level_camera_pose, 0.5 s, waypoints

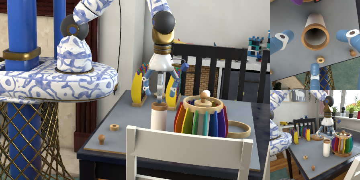R 106 463 1459, 1 100 1, -91 1 -42, 77, tips 0 -47 147, 41 23 147, -40 23 147. Base. Camera 640, 1 29 96, 100 -4 0
R526616615501600501409501458077t500500500i500500500m500500500 B500500500

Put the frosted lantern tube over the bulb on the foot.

R526628614501600500409501458078
